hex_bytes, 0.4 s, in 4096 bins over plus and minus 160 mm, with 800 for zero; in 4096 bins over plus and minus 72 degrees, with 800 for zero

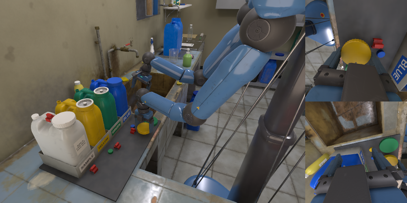R -91 524 980, -29 95 9, 82 29 -49, 94. L -56 670 772, 0 100 0, -85 0 52, 85. Base. Camera 1039, -1 53 85, 100 1 0

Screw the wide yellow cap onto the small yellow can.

7FC8058038008008000009AB9093A578582B63532C800800800
